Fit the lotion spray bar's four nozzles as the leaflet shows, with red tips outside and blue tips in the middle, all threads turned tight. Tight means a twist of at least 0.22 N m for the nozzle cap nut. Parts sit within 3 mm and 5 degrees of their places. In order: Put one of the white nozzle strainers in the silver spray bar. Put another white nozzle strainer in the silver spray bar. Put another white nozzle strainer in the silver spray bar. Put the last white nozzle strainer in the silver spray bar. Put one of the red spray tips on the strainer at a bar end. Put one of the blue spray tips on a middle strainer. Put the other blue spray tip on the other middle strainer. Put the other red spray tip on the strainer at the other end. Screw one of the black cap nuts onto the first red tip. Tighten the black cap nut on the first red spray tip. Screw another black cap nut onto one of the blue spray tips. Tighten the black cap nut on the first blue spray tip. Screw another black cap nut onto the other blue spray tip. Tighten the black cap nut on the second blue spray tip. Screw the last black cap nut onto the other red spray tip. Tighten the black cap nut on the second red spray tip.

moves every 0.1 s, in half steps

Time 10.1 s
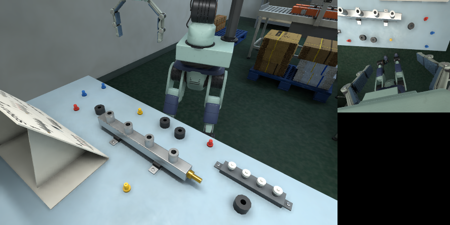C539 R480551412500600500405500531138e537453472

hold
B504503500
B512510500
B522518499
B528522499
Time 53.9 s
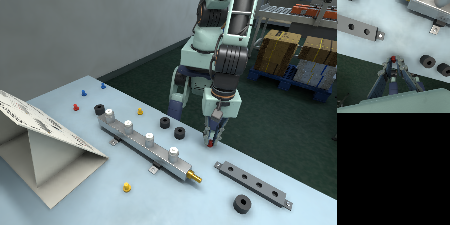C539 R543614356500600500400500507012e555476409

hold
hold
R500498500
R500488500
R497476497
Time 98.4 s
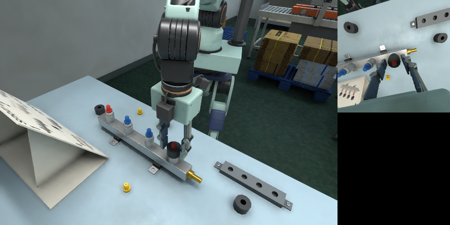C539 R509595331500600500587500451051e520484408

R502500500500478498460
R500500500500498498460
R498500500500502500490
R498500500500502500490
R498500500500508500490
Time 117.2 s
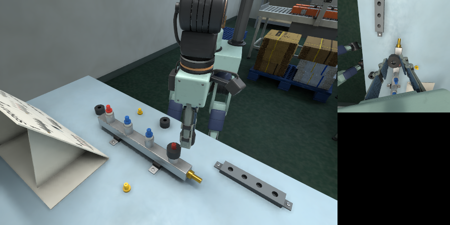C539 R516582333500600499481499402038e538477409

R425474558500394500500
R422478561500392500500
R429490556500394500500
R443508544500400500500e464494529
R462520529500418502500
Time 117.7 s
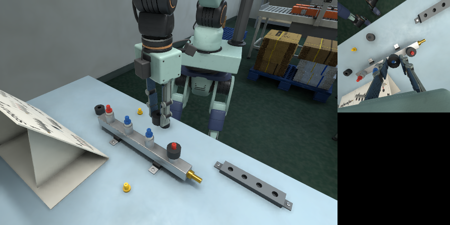C539 R499579346500600500564499424038e525471420

R482520512500446502500
R495514505500470500500
R500508500500488500500
hold
hold
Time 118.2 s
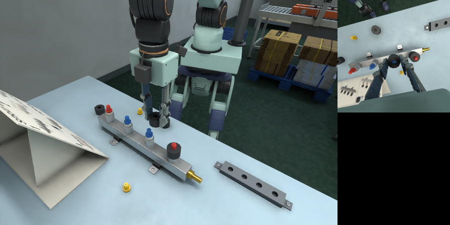C539 R497582348500600500583500444038e523472421

R500500500
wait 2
R493500496
R483502490
R478508487
R478512487
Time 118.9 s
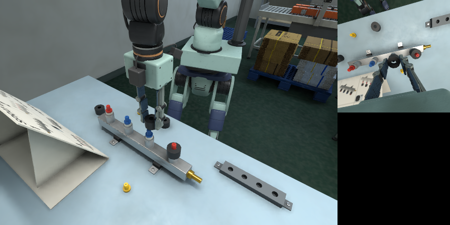C539 R493584346500600500583500444038e521474419

R483518490
R490522494
R498526499
R500526500
R500524500
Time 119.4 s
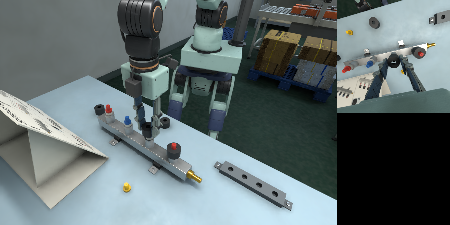C539 R491589344500600500583500444038e519477416

R500522500
R500518500
R500516500
R500512500e488504501
R500508500e484504504
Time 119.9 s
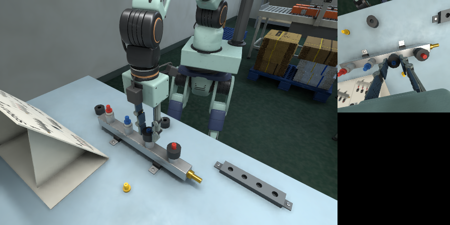C539 R492594344499600500583501443038e517479415

R500504500
hold
hold
R500502500500548498500
R498504500500596498500
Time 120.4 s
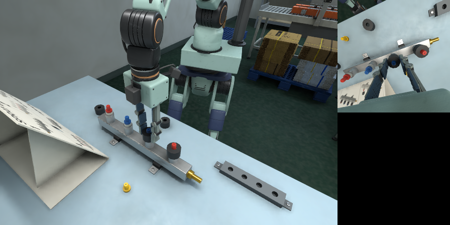C539 R492594344499600500567501425038e517479415

R498504500500616498500
R498504500500616498500
R499504502500618500500
R497504503500618500500
R497504503500616500500
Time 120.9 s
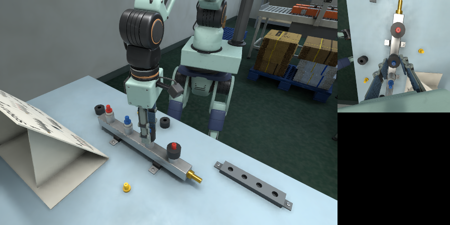C539 R492594344500600500475500403038e524479411

R497504503500616500500e535504482
R497504503502618500500
R497504503502616500500
R495504503502618500500
R495504505502620500500
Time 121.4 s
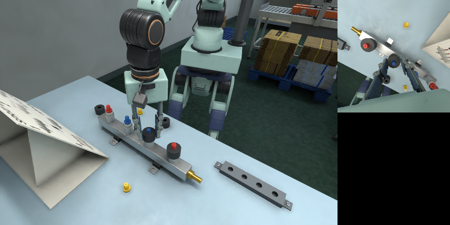C539 R492594344500600499401500488038e533480407

R495504505502616500500
R495504505502618500500
R495504505502616500500e532516480
R495504505502616500500
R495502505501616498500
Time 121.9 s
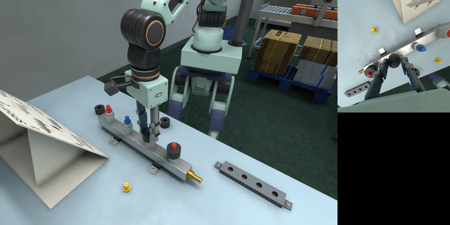C539 R492595344499600499434500575038e542483403

R495502505501618498500
R493502506500618500500
R493502504500616500500e530520481
R493502504500618500500e532524478
R493502504500618500500
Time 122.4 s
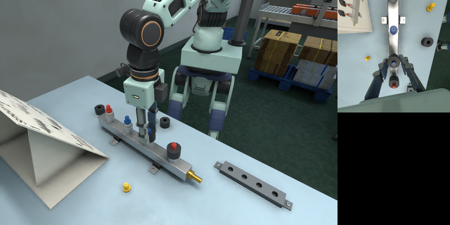C539 R492595344501600500546500589038e549488398

R493502504500618502500
R493502504500618502500
R493502504500618502500
R491502504500618502500
R491502504500618502500e526532482
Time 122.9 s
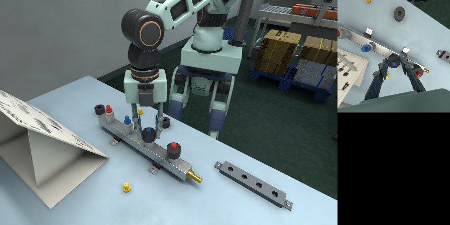C539 R493595344501600499600499499038e556493395

R490502502500618502500e526536480
R490502502502616500500e521534483
R488500503500610500500e517532484
R488500503500570500500e508520490
R488500503500526500500e497508497
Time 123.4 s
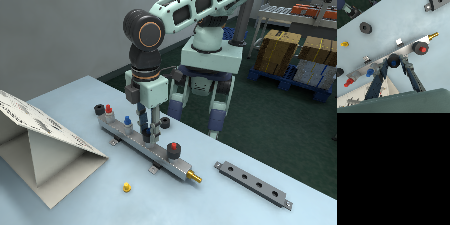C539 R493595344500600500566499425038e562501391

Re496502499
hold
R488500503500500502514
hold
hold
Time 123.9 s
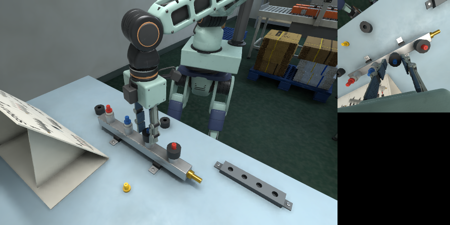C539 R491595344499600500565500424053e562501391

hold
R502500500500492500500
R502500500500452500500
R500500502502410500500
R499500502502392500500
